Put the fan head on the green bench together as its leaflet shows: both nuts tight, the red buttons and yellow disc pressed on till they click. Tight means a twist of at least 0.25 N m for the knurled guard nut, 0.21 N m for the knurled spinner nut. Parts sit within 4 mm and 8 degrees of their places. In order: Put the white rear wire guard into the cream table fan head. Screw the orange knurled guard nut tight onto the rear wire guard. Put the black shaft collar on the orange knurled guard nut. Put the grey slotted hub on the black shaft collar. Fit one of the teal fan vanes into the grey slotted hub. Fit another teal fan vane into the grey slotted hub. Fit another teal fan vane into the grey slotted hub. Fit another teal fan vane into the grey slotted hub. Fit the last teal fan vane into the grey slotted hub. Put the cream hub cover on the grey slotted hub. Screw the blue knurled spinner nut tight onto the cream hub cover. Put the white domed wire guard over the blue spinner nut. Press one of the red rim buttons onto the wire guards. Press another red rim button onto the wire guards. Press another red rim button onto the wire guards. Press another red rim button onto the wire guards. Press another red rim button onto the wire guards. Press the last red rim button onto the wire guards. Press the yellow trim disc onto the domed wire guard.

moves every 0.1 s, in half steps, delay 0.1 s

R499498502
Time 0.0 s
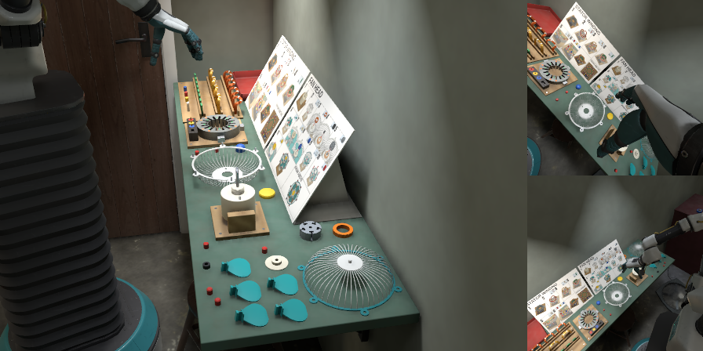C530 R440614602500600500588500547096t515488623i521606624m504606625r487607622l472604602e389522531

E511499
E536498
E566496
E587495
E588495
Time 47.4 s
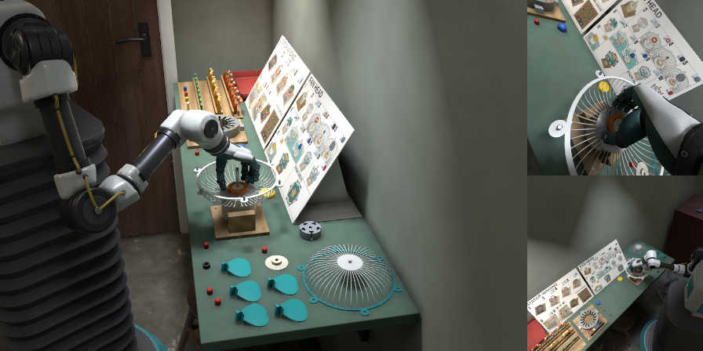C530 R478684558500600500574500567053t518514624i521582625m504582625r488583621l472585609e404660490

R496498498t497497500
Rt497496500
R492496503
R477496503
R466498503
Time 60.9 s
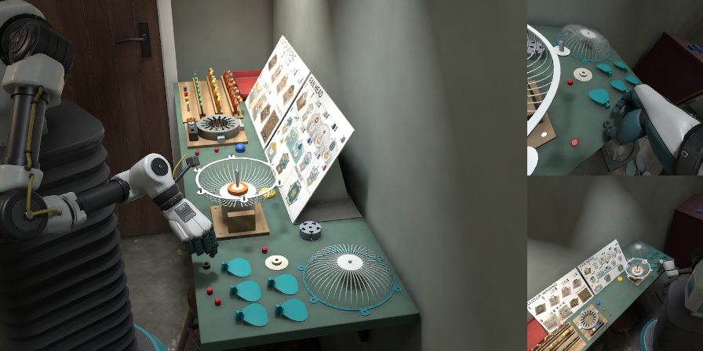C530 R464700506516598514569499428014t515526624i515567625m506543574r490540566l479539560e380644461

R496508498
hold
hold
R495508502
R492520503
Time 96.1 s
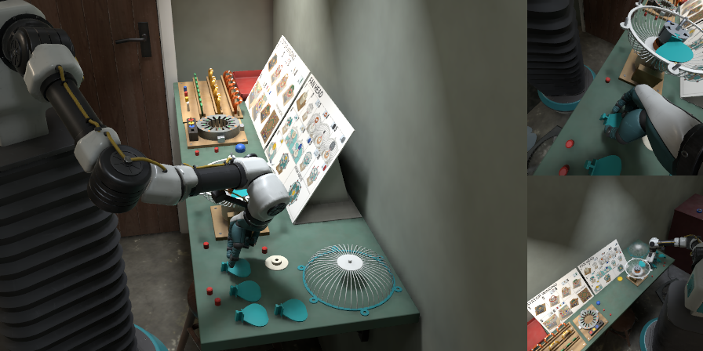C530 R478704504472592474482521596018t516524625i515570626m507544574r490540566l479539560e431624462

R487514495501498498500
R491508496
hold
hold
hold
R496496500501502498500t499506500i500493500
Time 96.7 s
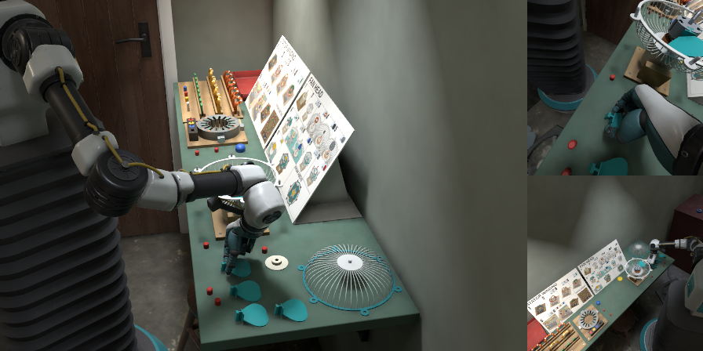C530 R477707503473593474480521596018t516524625i515570626m507544574r490540566l479539560e429627462

hold
R494498498i501493500
R496498498500502500500t500505500i501493500
Rt501502499i501496499
R496496498t501507498i501492498m500500499r500500499l500500499
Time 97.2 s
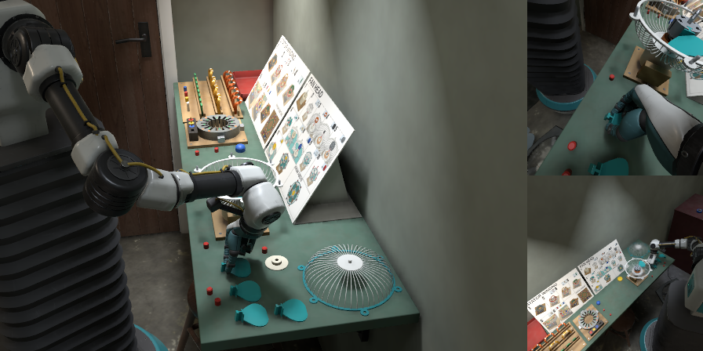C530 R477707503472593475482521596009t515529625i515563627m507544574r490540566l479539560e429626462

Rt501511497i501489496m500500497r500500497l501500497
R496494498t501513496i502488496
R497490501t501513496i502487496m500500497r500500497
R499484502i502488496m500500497r500500497l501500497
R500474504t501512497m500500497
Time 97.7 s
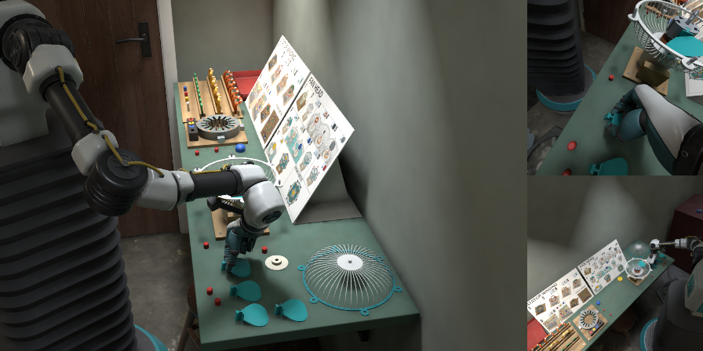C530 R477707503472593475482521596008t515530624i516562626m507544571r490540563l479539557e429626462

R502470505m500500497r500500497
R500478504m500500497r500500497l500500498
hold
Rt501513497m500500497r500501498l500501498
R496496498
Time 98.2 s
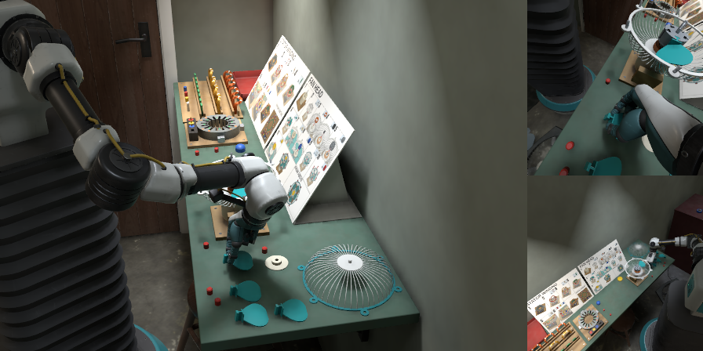C530 R478702505472593475482521596008t515529624i516561625m507544566r491540558l479539553e431623461

R498492499m500500497r499501499
R514474497502502496500
R533452499500506494500m500501498r499501499l500501499
R546434504500508494500
R549424512500510494500
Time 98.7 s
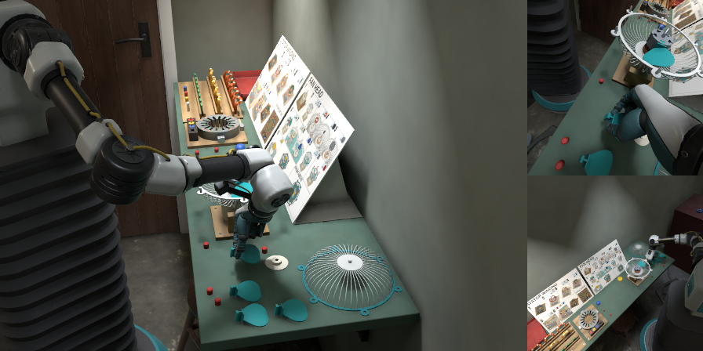C530 R484696505474594476485521597009t515529625i515561625m507545563r490541557l479541552e434619460

R546420526499510491500r500501499l500501499
R535420541499510491500
R522424555500510494500
R512432566500510494500
R500440578501510492500
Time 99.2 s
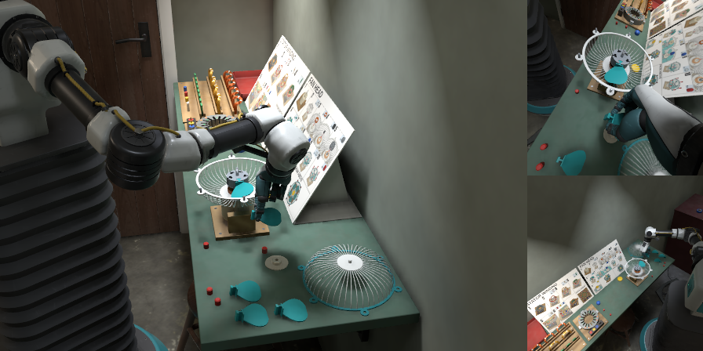C530 R495676516478595478495521598009t515530625i515561625m507545562r490542556l478542551e440612462

R491450583501510492500
R483460588503508493500
R475472591504508491500
R471488590506508490500
R473500586508508490500
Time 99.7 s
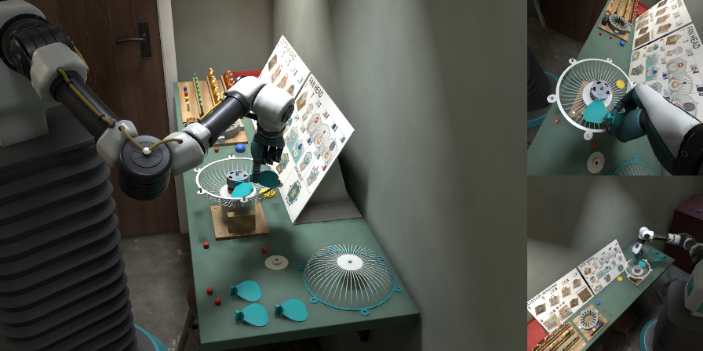C530 R493666540484597482505519598009t515530625i515561625m507545562r490542556l478542551e441624471

R476512568509508489500
R483520545509508489500
R489514521
hold
R496498498
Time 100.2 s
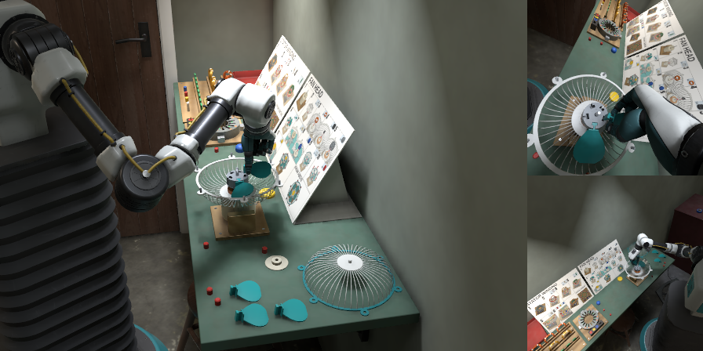C530 R489670554490599489512512599009t515530625i515561625m507545562r490542556l478542551e436639481

hold
hold
hold
R494500498
R495504496499498502500
R495506496497496501500
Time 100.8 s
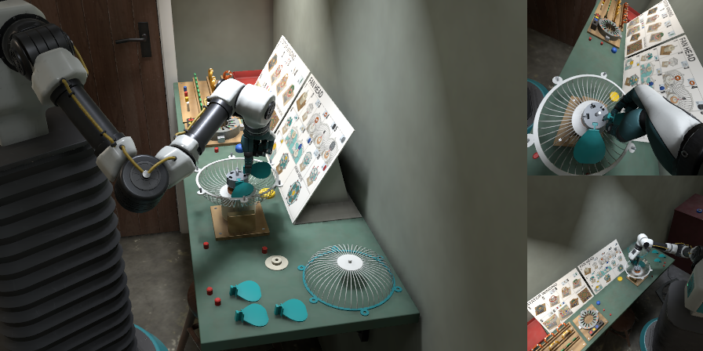C530 R489670554490599489512512599009t515530625i515561625m507545562r490542556l478542551e436639481

R498504499
R497504501
R497502503
R497502501
R498502499
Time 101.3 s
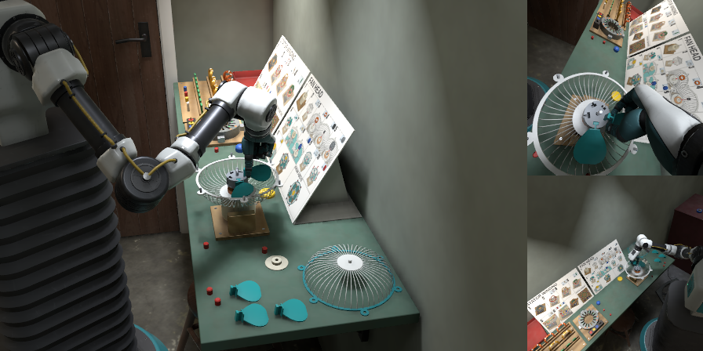C530 R489672554489599488510513599009t515530625i515561625m507545562r490542556l478542551e436641483

R498502499
hold
hold
hold
hold
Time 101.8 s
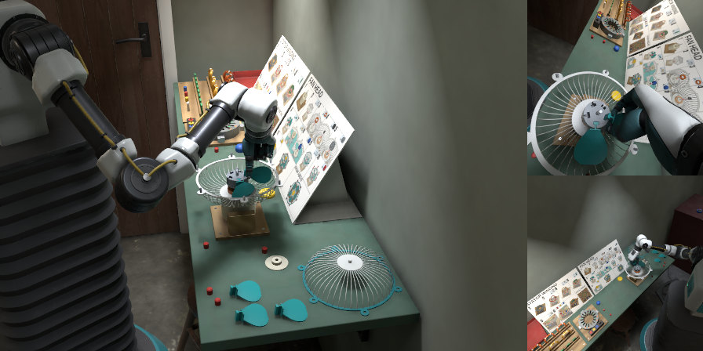C530 R489673554489599488510513599009t515529625i516561625m507545562r490542556l478542551e435641484

R493498495509500493500
R493500491516502487500t502513496i501489497r500501500
R493504486513514490500
R495506487506526496500
R496506490503534499500
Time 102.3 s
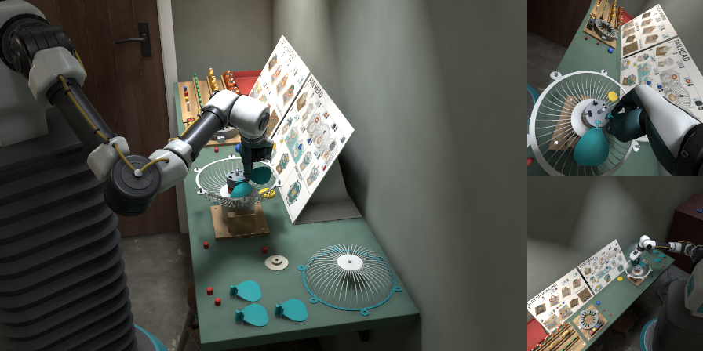C530 R489674553495600496517504598008t516531624i515562626m507545562r490543556l478542551e433635474

R493504491501536498500
R493502491501536498500
R494502489500536500500
R492502488500534500500
R491502490500534500500
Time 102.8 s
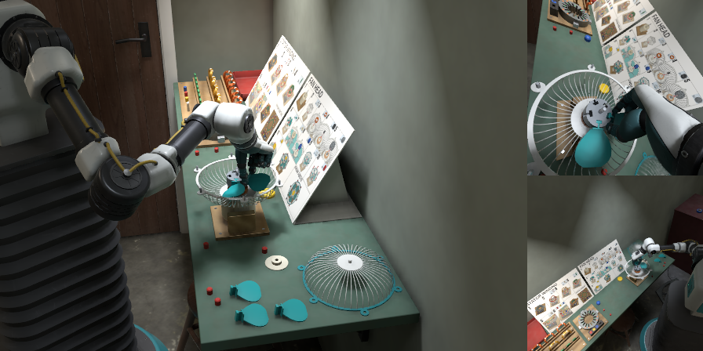C530 R488675550494600499548504587008t515530624i515562626m507545562r490543556l478542551e429632467

R491502490498536499500
R491502490498536499500
R490500492500536500500
R490500492500536500500
R490500492498536499500
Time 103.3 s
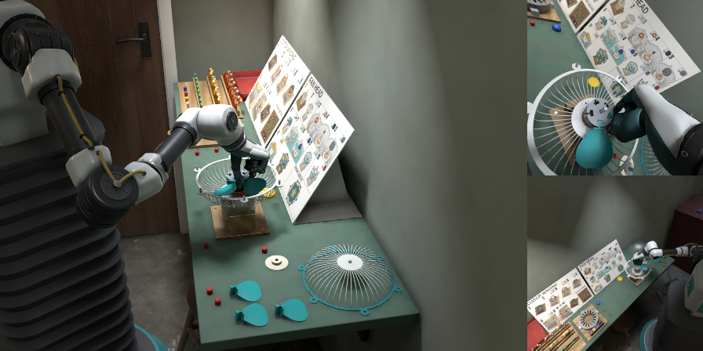C530 R487676548494600501575504567008t515530624i515562626m507545562r490543556l478542551e423637466

R489500491498534499500
R488498493500534500500
R490498494500536500500
R489498495498536499500
R489498495498534499500
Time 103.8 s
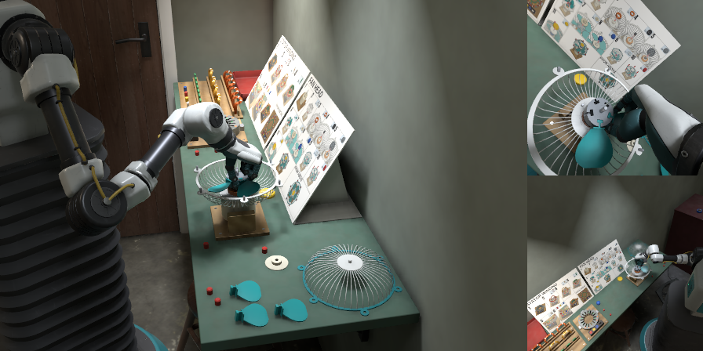C530 R485677547495600503592504538008t515530624i515562626m507545562r490543556l478542551e415648474

R491498496498528499500
R493498497500520500500
R494500498500510500500
hold
R498498499
